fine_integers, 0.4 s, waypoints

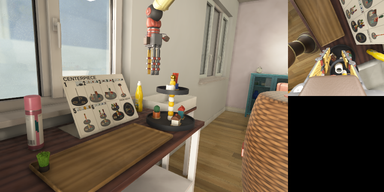R 657 -180 321, -1 0 -100, 89 -46 0, 44. Base. Camera 198 611 361, 53 -83 -19, -84 -54 4
65745,-17990,32083,26828,16347,-94,4384,0,0,0

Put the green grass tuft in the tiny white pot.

67737,-3213,27582,27244,15706,-14,4384,0,4,0
